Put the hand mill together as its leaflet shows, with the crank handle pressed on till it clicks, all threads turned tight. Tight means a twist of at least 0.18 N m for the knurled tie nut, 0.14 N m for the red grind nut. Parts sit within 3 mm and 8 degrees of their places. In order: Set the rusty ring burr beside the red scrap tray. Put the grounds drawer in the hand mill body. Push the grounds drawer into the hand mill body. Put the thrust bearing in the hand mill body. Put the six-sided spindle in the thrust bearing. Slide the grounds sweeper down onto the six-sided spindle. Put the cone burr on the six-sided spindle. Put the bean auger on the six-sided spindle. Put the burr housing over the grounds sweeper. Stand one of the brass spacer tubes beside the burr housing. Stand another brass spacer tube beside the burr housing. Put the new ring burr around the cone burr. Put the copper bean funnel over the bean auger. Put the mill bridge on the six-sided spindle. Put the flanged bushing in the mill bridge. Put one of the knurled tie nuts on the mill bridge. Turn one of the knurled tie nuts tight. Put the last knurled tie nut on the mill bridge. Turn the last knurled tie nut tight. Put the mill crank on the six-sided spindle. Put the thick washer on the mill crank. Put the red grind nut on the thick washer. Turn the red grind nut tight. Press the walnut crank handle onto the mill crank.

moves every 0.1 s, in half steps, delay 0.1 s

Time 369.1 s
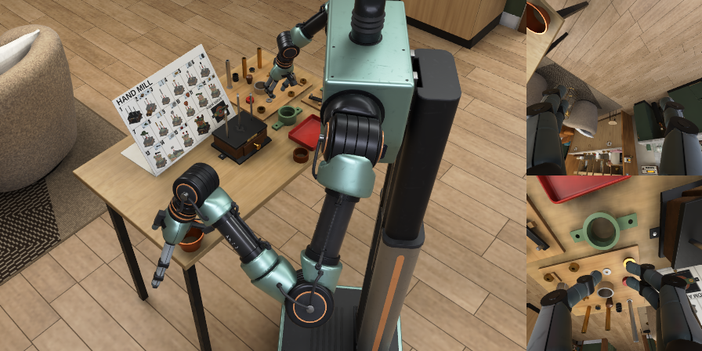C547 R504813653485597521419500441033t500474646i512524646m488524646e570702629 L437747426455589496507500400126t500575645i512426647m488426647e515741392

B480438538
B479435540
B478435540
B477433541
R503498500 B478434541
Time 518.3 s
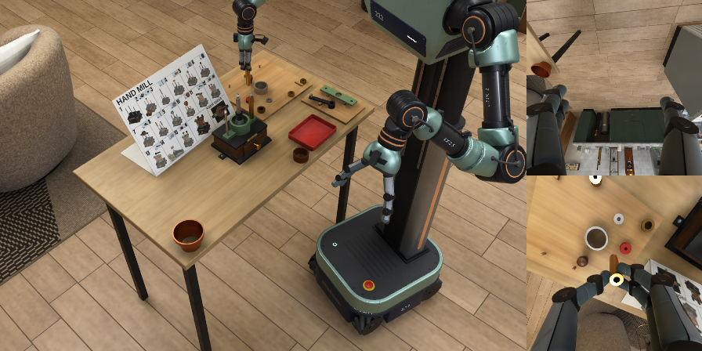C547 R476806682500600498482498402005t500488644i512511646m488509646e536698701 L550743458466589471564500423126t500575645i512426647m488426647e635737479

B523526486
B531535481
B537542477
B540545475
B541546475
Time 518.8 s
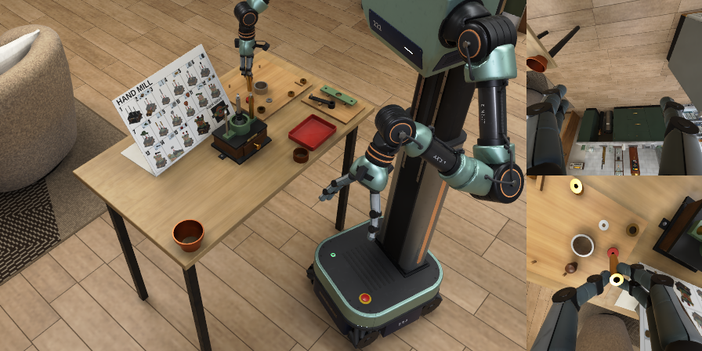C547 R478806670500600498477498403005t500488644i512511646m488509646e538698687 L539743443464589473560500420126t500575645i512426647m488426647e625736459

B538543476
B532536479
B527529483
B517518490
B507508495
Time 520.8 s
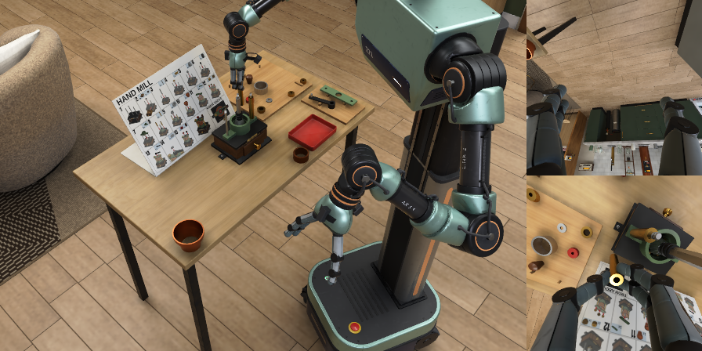C547 R469797640500600497480497402005t500488644i512511646m488509646e537701661 L518743419462589476552500415126t500575645i512426647m488426647e605737428

R473428431500480500500
R481424429498482501500
R491420429498482501500
R495416431500480500500
R495418431500476500500
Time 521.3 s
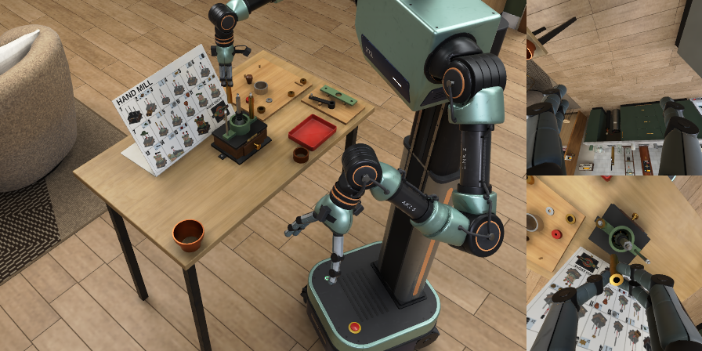C547 R462780623500600497496497400005t500488644i512511646m488509646e532704657 L518743420462589476552499415126t500575645i512426647m488426647e605737428

R493426435497470500500
R493446448497470500500
R493470465500472500500
R498492481500478500500
R502502493500486500500
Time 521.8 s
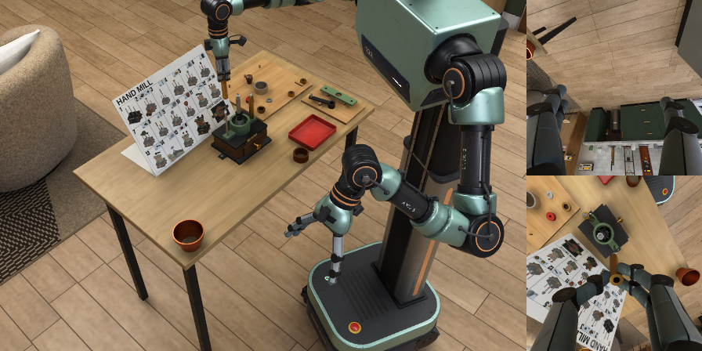C547 R459762606501600496523496403005t500488644i512511646m488509646e526714649 L518743419462589476552500415126t500575645i512426647m488426647e605737428

R503504500500494500500
hold
hold
hold
hold
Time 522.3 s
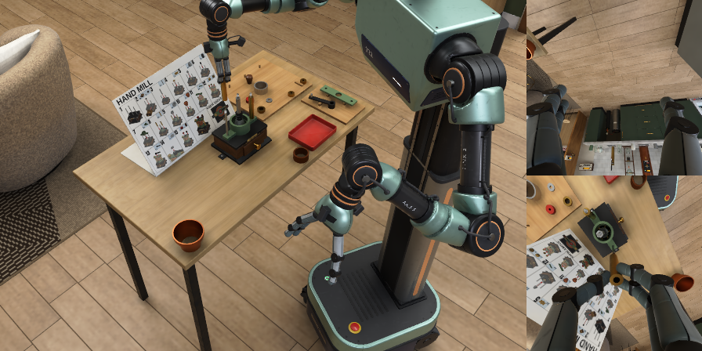C547 R459763606502600496529496405005t500488644i512511646m488509646e526716648 L518743419462589476552500415126t500575645i512426647m488426647e605737428

hold
R504496499
R506496501
hold
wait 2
R503514500
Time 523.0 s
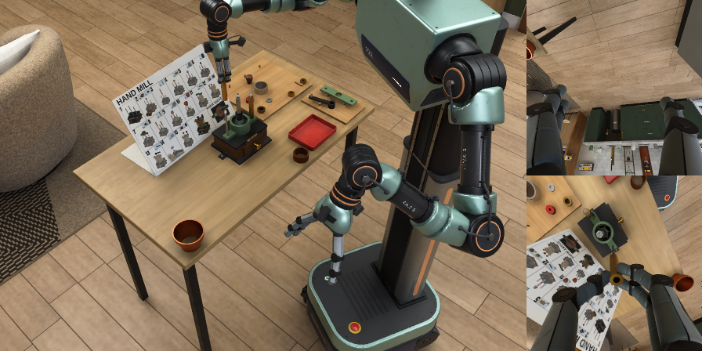C547 R459763606502600496529496404005t500488644i512511646m488509646e526716648 L518743419462589476552500415126t500575645i512426647m488426647e605737428

R502532499498500501500
R503538498
R503534500500500503500
R503524500
R504516499
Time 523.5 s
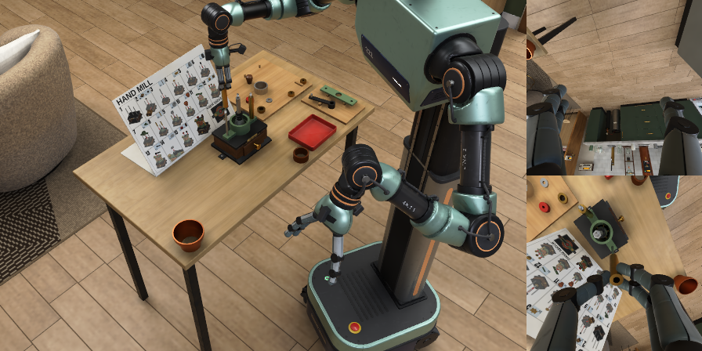C547 R459771605501600496529496405005t500488644i512511646m488509646e529720646 L518743419462589476552500415126t500575645i512426647m488426647e605737428

R503510500
R503508500
R503508500
R503506500
R503502500
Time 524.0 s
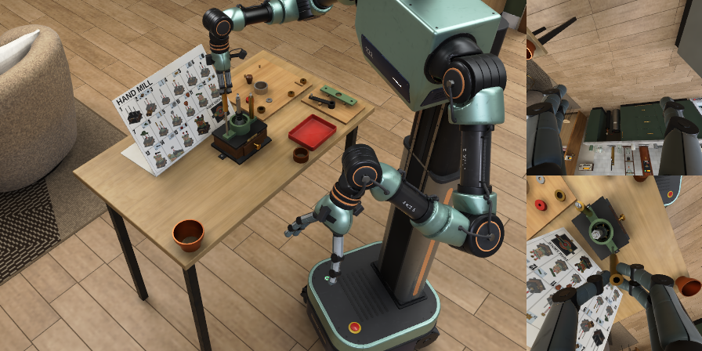C547 R459775605500600496529496405005t500488644i512511646m488509646e530723645 L518743419462589476552500415126t500575645i512426647m488426647e605737428

hold
hold
R503518500
R503538500
R504548499
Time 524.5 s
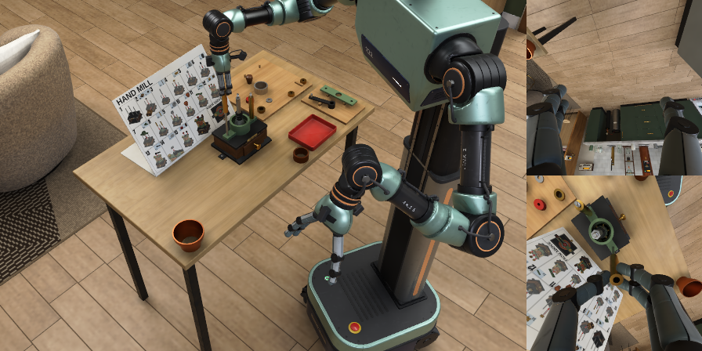C547 R459777605500600496529496405005t500488644i512511646m488509646e530724644 L518743419462589476552500415126t500575645i512426647m488426647e605737428

R502548499
R502548499
R503548500
R503550500
R503546500
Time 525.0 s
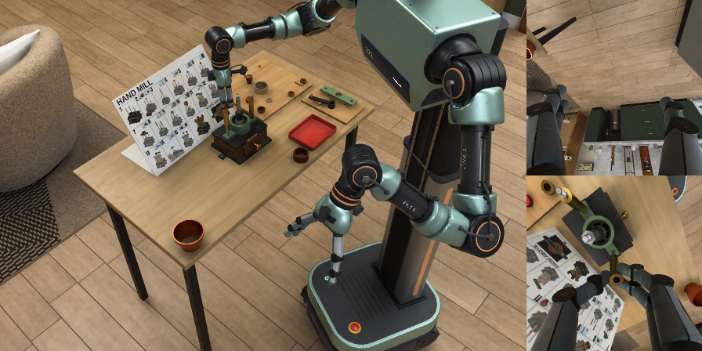C547 R459791605500600495530496405005t500488644i512511646m488509646e533732637 L518743419462589476552500415126t500575645i512426647m488426647e605737428

R503538500
R503528500
R503520500
R503512500
R503504500
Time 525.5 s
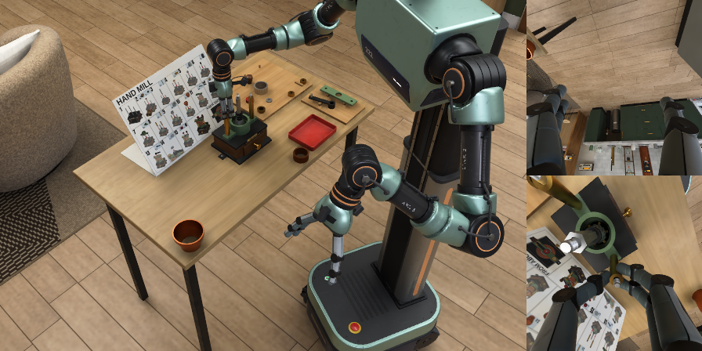C547 R459800605500600496529496405005t500488644i512511646m488509646e535736632 L518743419462589476552500415126t500575645i512426647m488426647e605737428

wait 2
Rt500514494i500488495m500490496
R503496500t500505498i500496498m500497499
Rt500499500i500501500m500501500
R503494500t500498500i500502500m500502500
R503484500t500497500i500503500m500503500
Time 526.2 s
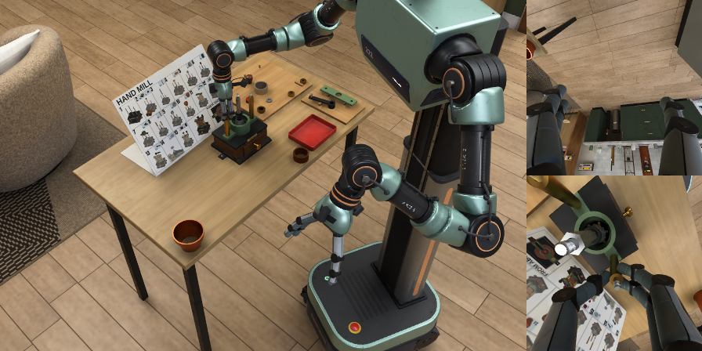C547 R459802605500600496529496405008t500487645i512512646m488511647e535736632 L518743419462589476552500415126t500575645i512426647m488426647e605737428

R503472500t500501499i500499499m500499499
R502458503500504500500t500496500i500504500m500504500
R502450506501510502500t500487501i500513501m500514500
R503456520501522504500t500478501i500522501m500523500
R505470539499532506500t500475500i500525500m500526500
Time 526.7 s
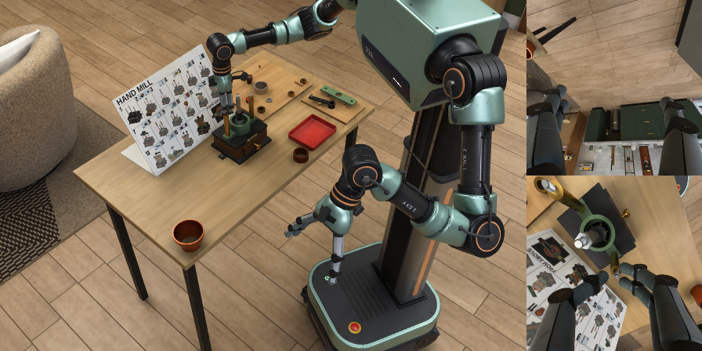C547 R459795606500600496527496404014t500483645i512515646m488514646e534733636 L518743419462589476552500415126t500575645i512426647m488426647e605737428

R505486559499536508500m500519500
R506498571498536511500
R508510577500536513500
R510522583501536512500i500502500
R514532585503538510500
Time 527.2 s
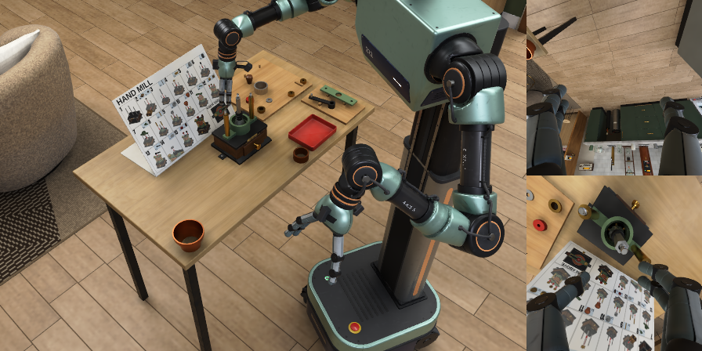C547 R460791621490599498495497400068t500457645i512542646m488542647e537715653 L518743420462589476552500415126t500575645i512426647m488426647e605737428

R518538584503536510500
R526544583504536512500
R533546583504536509500
R539546581505538506500
R540544580505538506500
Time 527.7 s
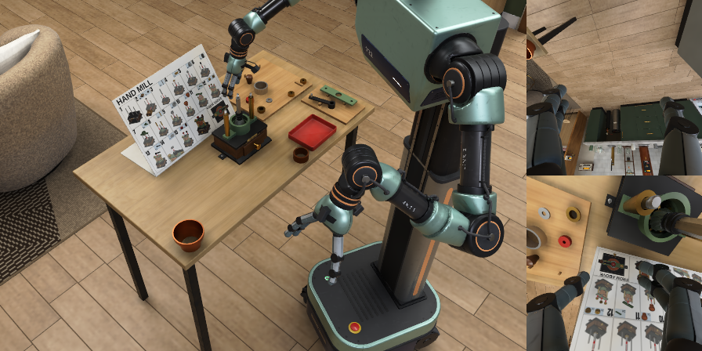C547 R465803644481598506462498408069t500456645i512542646m488542647e541703661 L518743419462589476552500415126t500575645i512426647m488426647e605737428

R545542579505538506500
R545540576506536505500
R545538576506536505500
R547538575506538505500
R548536574505538504500
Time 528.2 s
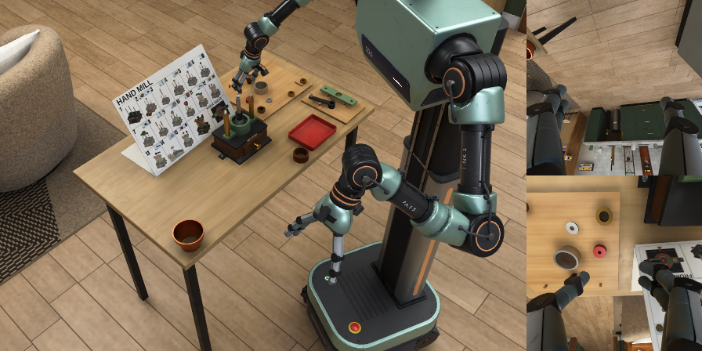C547 R476814666480597517432499426069t500456645i512542646m488542647e547705661 L518743419462589476552500415126t500575645i512426647m488426647e605737428

R547536572505538504500
R542534566505534504500
R537530555507530502500
R529524541506524501500
R519518526503518500500
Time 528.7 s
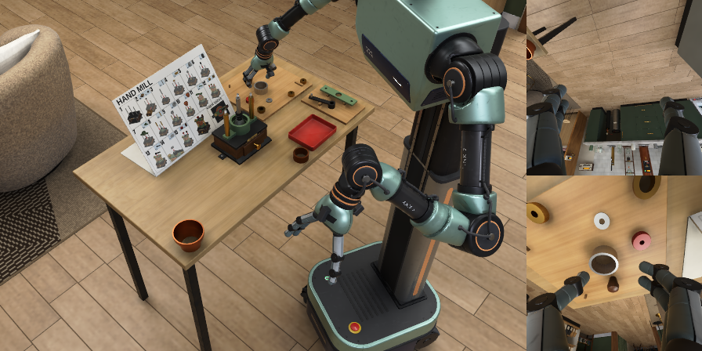C547 R486823683484595526414499450069t500456645i512542646m488542647e552712658 L518743419462589476552500415126t500575645i512426647m488426647e605737428

R510510513
hold
hold
hold
R502502499501506502500
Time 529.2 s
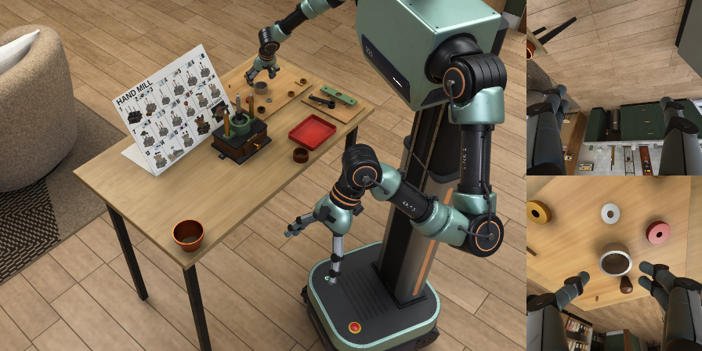C547 R490827688487595529409500459069t500456645i512542646m488542647e552716656 L518743419462589476552500415126t500575645i512426647m488426647e605737428

R500508497501512502500
R499510498500516500500
R499512498500516500500
R500512497501514502500
R502512499501514502500
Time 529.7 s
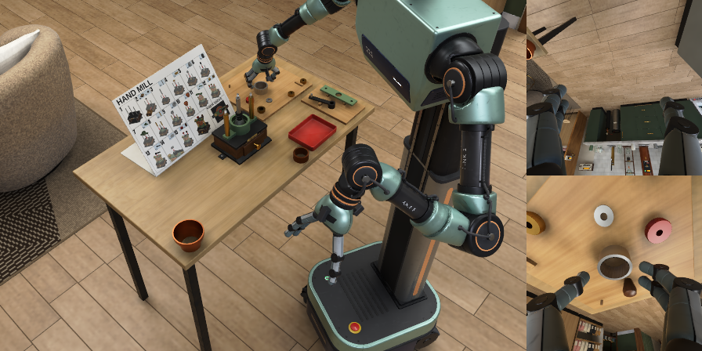C547 R489830688490595531405500469069t500456645i512542646m488542647e551720654 L518743419462589476552500415126t500575645i512426647m488426647e605737428

R503516500502510499500
R502518499500506500500t500505500i500496500m500496500
R502518499i500495500m500495500
R502514499t500505500i500495500m500495500
R502508499t500505500i500495500m500495500
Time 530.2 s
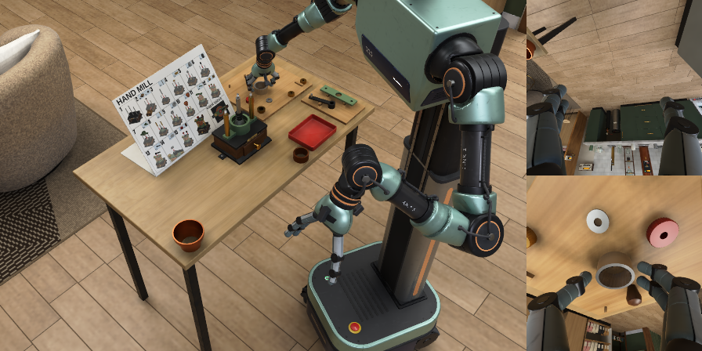C547 R489834688492594532403500476064t500459645i512540646m488540647e549725649 L518743419462589476552500415126t500575645i512426647m488426647e605737428

Rt500505500i500495500m500495500
Rt500505500i500495500m500495500
Rt500504500i500495500m500495500
Rt500504500i500495500m500499500
Rt500499500i500495500
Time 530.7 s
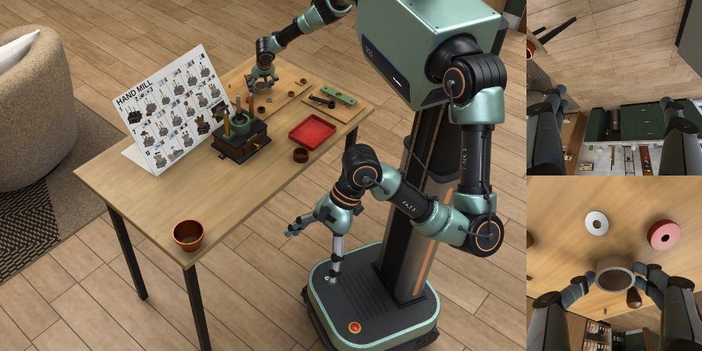C547 R489836687492594532403500476051t500466645i512532646m488534647e549726648 L518743419462589476552500415126t500575645i512426647m488426647e605737428

Rt500503500i500498500m500497500
Rt500512498i500492499m500490498
Rt500521495i500487497m500484497
Rt500523494i500484496m500482496
Rt500523493i500482495m500481495
R503496500m500480495
R503486500
R503476500i500483496
R502472499
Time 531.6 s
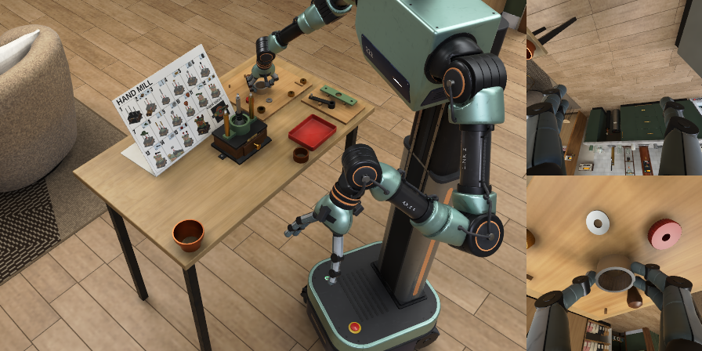C547 R489835688492594532403500476047t500468645i512531646m488533647e549726649 L518743419462589476552500415126t500575645i512426647m488426647e605737428

R502472499
R502480499
hold
hold
hold
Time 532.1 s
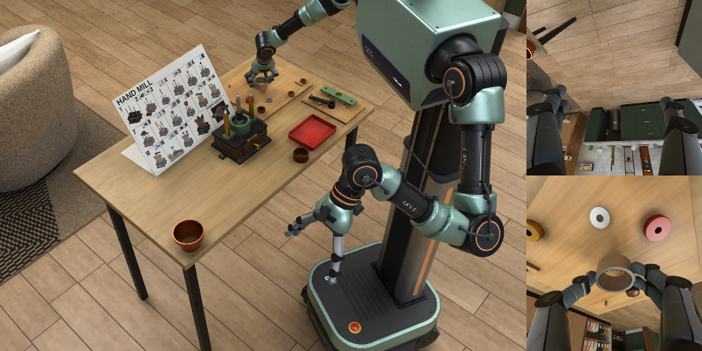C547 R489830688492594532403500476047t500468645i512531646m488533647e551721653 L518743419462589476552500415126t500575645i512426647m488426647e605737428

R503470500
R503440500
R506420501500506500500
R509426498500514500500
R505472496500520500500
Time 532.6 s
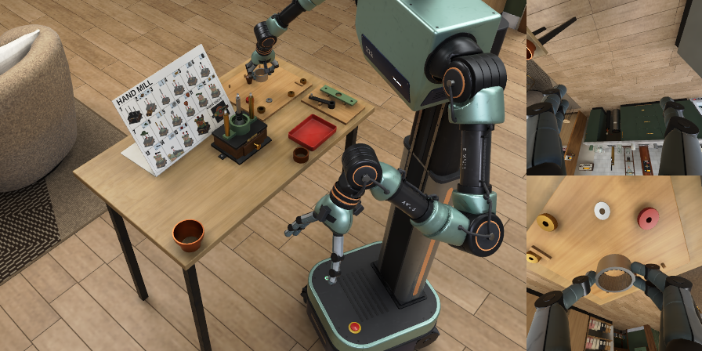C547 R490818688492594533402499479047t500468645i512531646m488533647e550709660 L518743420462589476552500415126t500575645i512426647m488426647e605737428

R498526497500520500500
R498548497500504500500
R499540498500486500500
R503522500500480500500
R503506500500484500500
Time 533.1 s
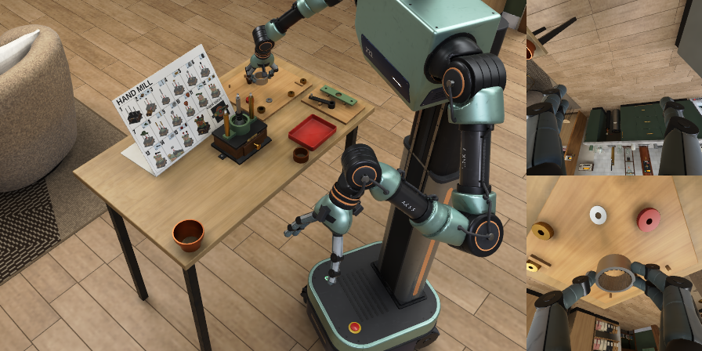C547 R489825688494594532402500482047t500468645i512531646m488533647e550715657 L518743420462589476552500415126t500575645i512426647m488426647e605737428

R503498500500490500500
R502498499
hold
hold
hold
B503505497
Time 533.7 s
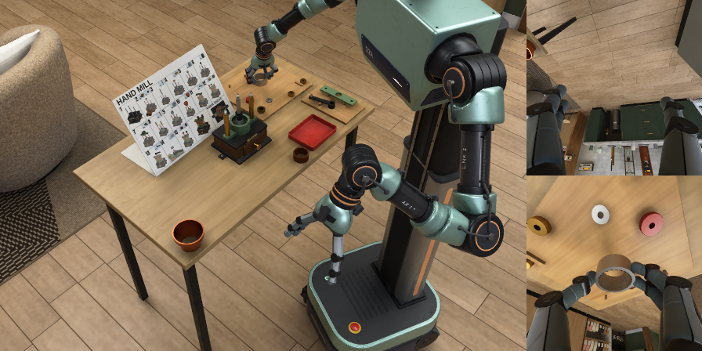C547 R489825688492595532403500476047t500468645i512531646m488533647e551716656 L518743419462589476552500415126t500575645i512426647m488426647e605737428

B509514492
B516524486
R501490492503500500500 B522532481
B527540477
B532546473
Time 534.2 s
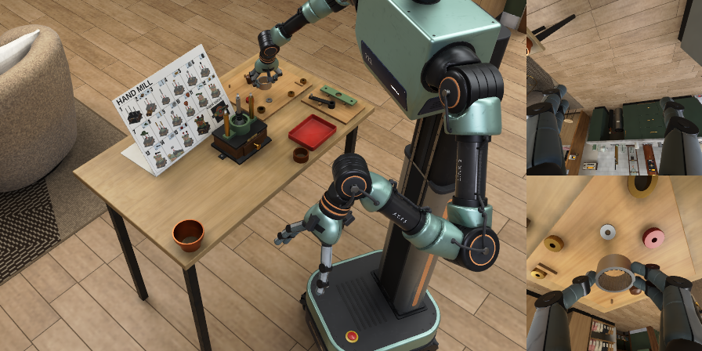C547 R494825680493594532402500481047t500468645i512531646m488533647e553715648 L510742411461589478548499412126t500575645i512426647m488426647e599736417

B535551470
B537554468
B538555467
R502498499 B538555467
B537553468
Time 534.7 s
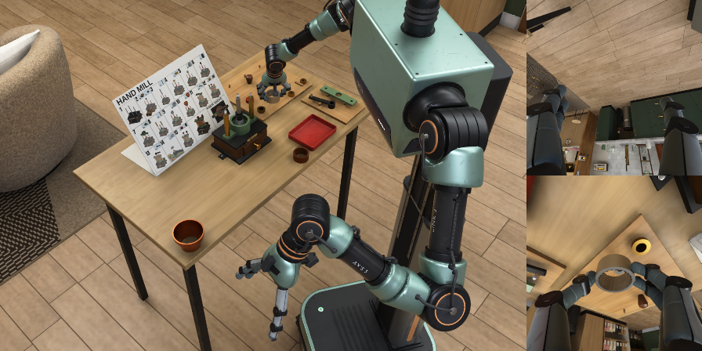C547 R501825658497594533400500492047t500468645i512531646m488533647e557715620 L487743389458589483538500407126t500575645i512426647m488426647e577737387

B534548471
B529542474
B525537478
B519529483
B513519489
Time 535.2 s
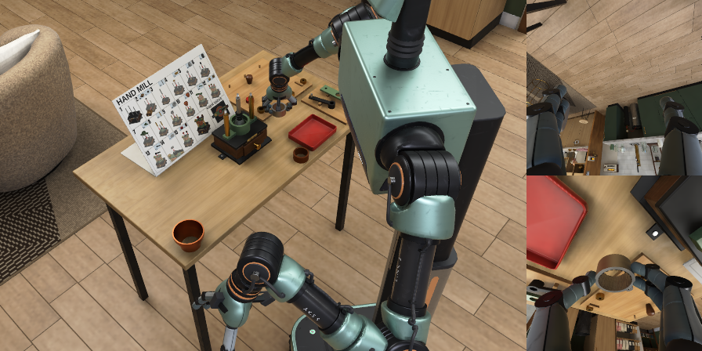C547 R506825639500594534400500502047t500468645i512531646m488533647e558715595 L465743372457589487529500404126t500575645i512426647m488426647e554737361

B506509494
hold
hold
hold
hold
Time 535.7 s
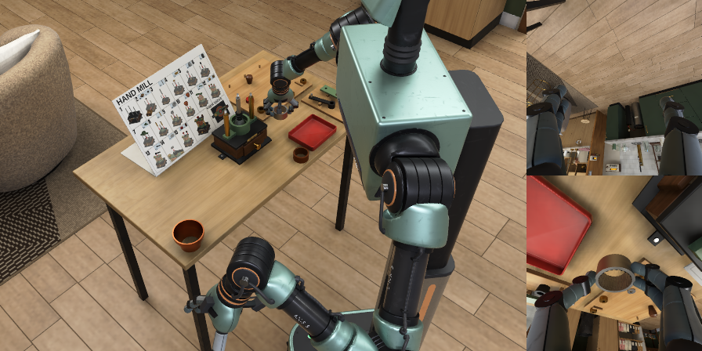C547 R507825637501594533400500503047t500468645i512531646m488533647e558715590 L463742371457589487527499404126t500575645i512426647m488426647e549736355

hold
hold
hold
hold
hold
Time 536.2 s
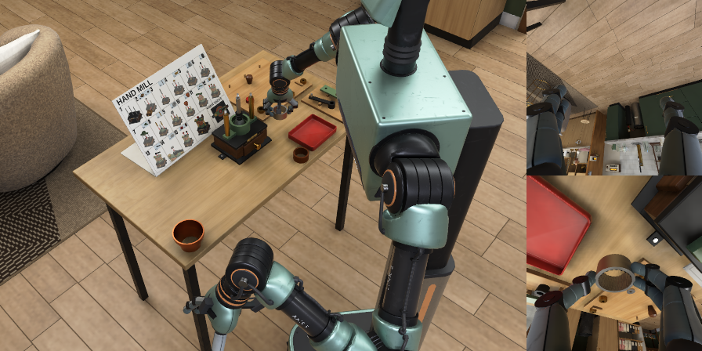C547 R506825636501594533400500503047t500468645i512531646m488533647e558716590 L462743370457589487527500404126t500575645i512426647m488426647e548737356

R491480504500510500500
R476460511500522500500
R458436517500530500500
R448418517500534500500
R438406514500534500500
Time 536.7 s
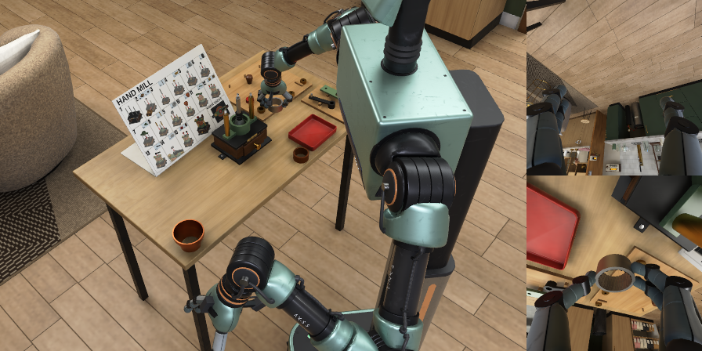C547 R502818639505594533401500517047t500468645i512531646m488533647e554712592 L462743371457589487527500404126t500575645i512426647m488426647e548737356

R439408506500532500500
R438408494500528500500
R437408483500524500500
R440414467500520500500
R441420452500520500500
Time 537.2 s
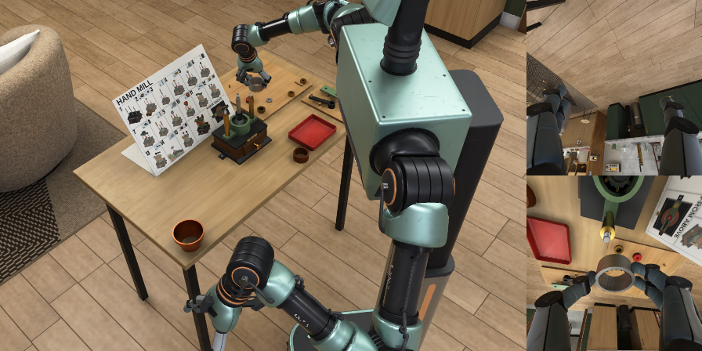C547 R483792639515594529411500545047t500468645i512531646m488533647e543703597 L462743371457589487527499404126t500575645i512426647m488426647e548737356

R448432434500522500500
R454442422498524501500
R464458419498528501500
R475478424500530500500
R487502447500528500500
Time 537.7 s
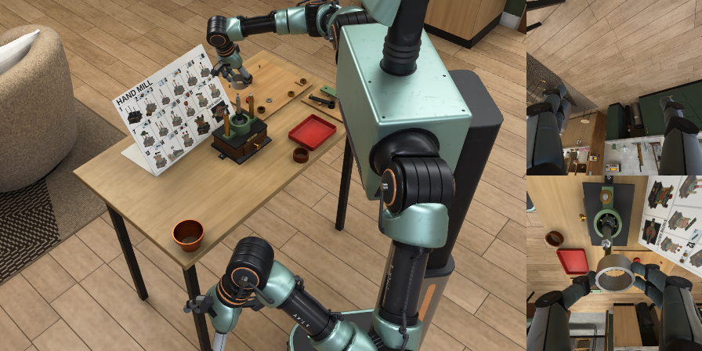C547 R470777620521595525423500564047t500468645i512531646m488533647e537705595 L462743371457589487527500404126t500575645i512426647m488426647e549737356

R497522472500522500500
R503542490500512500500
R503558498500504500500
R503566500
R502564499
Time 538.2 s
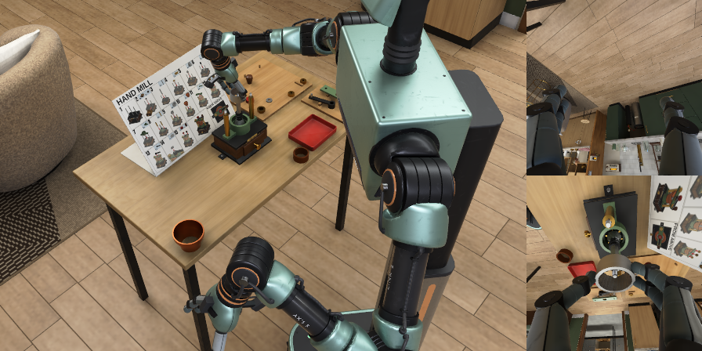C547 R469788615524595521433500574047t500468645i512531646m488533647e532718587 L462743371457589487527500404126t500575645i512426647m488426647e549737355

R500566497
R500562497
R503556498
R504542499
R503520498
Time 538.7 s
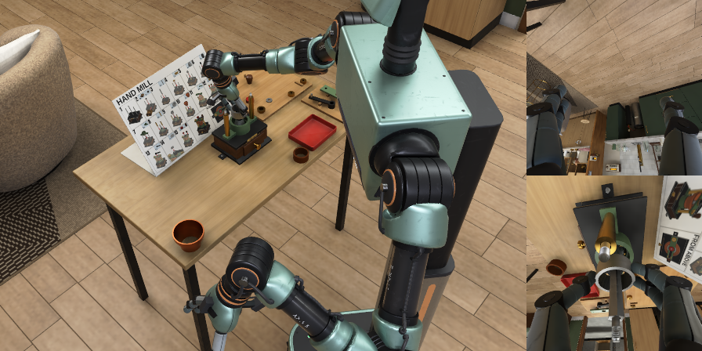C547 R469805615524595521433501574047t500468645i512531646m488533647e528727578 L462743371457589487527500404126t500575645i512426647m488426647e549737355

hold
hold
Rm500481496
R502498499
R502504499501500502500
R500510497504500502500
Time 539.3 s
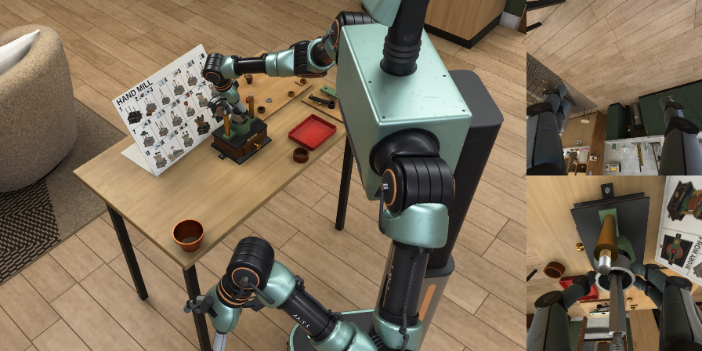C547 R469807615524595522433500574047t500468645i512531646m488533647e527728577 L462743371457589487527500404126t500575645i512426647m488426647e549737355

R503512498
R502508499
R502504499
R502504499
R502504499
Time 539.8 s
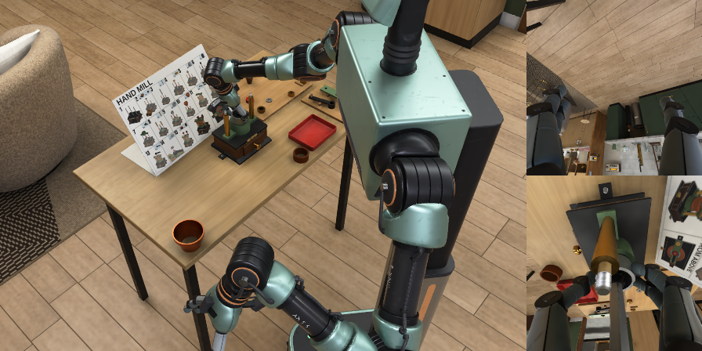C547 R469810615523594523433498574047t500468645i512531646m488533647e527730575 L462743371457589487527500404126t500575645i512426647m488426647e549737355

R502504499
hold
hold
hold
Rt500512497i500491498m500490498
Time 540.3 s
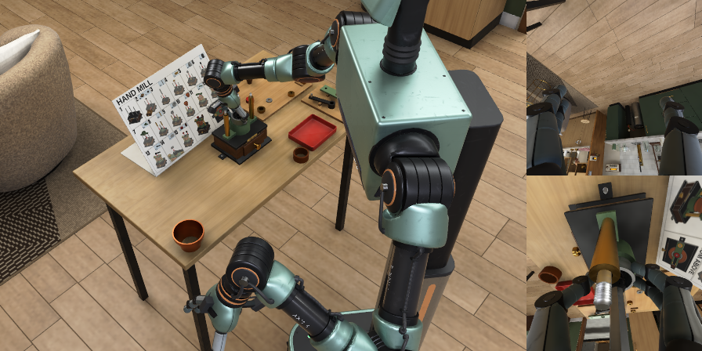C547 R469812615523594523433498574047t500468645i512531646m488533647e526730575 L462743371457589487527500404126t500575645i512426647m488426647e549737355

R502494499t500499500i500499500m500499500
Rt500499500i500501500m500501500
Rt500498500i500503500m500503500
Rt500498500i500504500m500504500
Rt500494500i500508500m500506500
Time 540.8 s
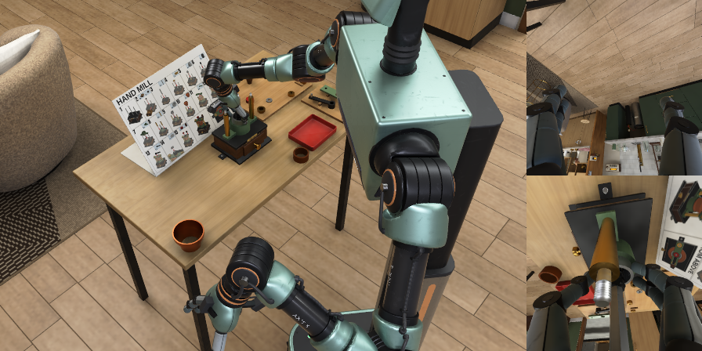C547 R469811615523594523433498574051t500466645i512532647m488535647e526730575 L462743371457589487527500404126t500575645i512426647m488426647e549737355

R500490497t500494500
R498480494m500503500
R494468492m500501500
R493460490
R493458490
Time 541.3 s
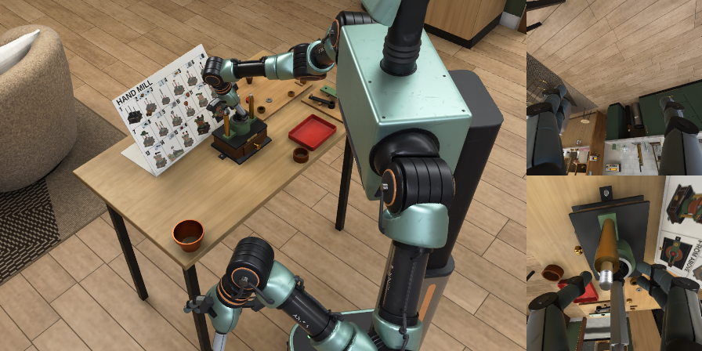C547 R468809614523594523433498574063t500460645i512539647m488540647e527729576 L462743371457589487527500404126t500575645i512426647m488426647e549737355

R496464491
R500480493
hold
hold
hold
R498490491498492501500t500492500i500508500m500508500
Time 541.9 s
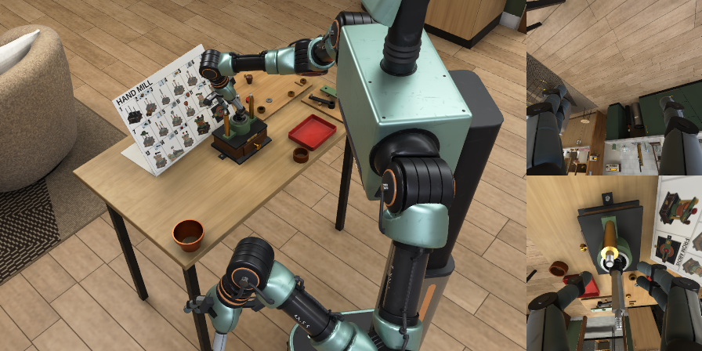C547 R466801612523594523433498574064t500459645i512540646m488540647e528728578 L462743371457589487527500404126t500575645i512426647m488426647e549737356

R492482479497482502500t500483500i500517500m500517500
R481476452495476504500t500480500i500522500m500522500
R470478425492476506500t500484500
R464482407490480507500
R464488402489484508500
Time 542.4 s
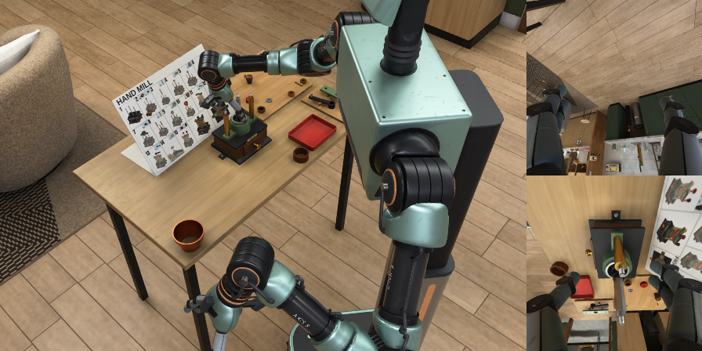C547 R462797602517596523422499563103t500440646i512560647m488560647e530729578 L462743371457589487527500404126t500575645i512426647m488426647e549737356

R468496401486488508500
R472504401484490509500
R477514400486492508500
R480522400489496506500
R480526400491496504500
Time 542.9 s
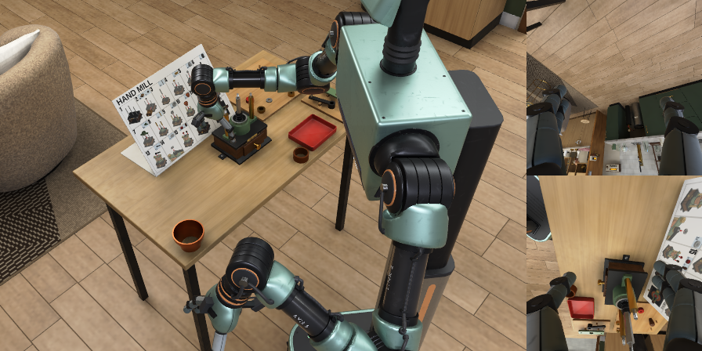C547 R453798575507599513415499553110t500436646i512563647m488563647e528737567 L462743370457589487527500404126t500575645i512426647m488426647e549737356

R477528397494496505500
R475526401495496504500
R474526402495496504500
R475526401495496504500
R475528401494496502500
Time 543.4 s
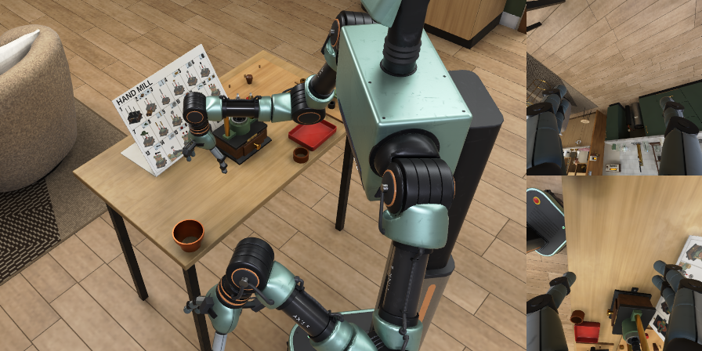C547 R447804551504600508414500551110t500436646i512563647m488563647e524746547 L462743370457589487527500404126t500575645i512426647m488426647e549737356

R475526404496496501500
R475528404497496502500
R475528404497496502500
R475528404495496504500
R477526410495496504500
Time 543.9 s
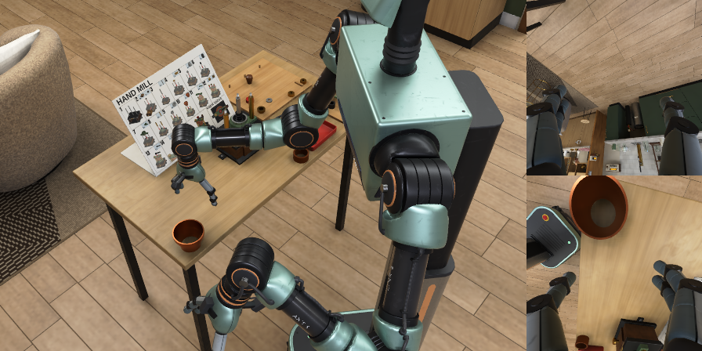C547 R439813522502600504412500547110t500436646i512563647m488563647e517747526 L462743370457589487527500404126t500575645i512426647m488426647e549737355

R481526422497496502500
R484522442497496502500
R489518458
R497510480
R501500494498500501500
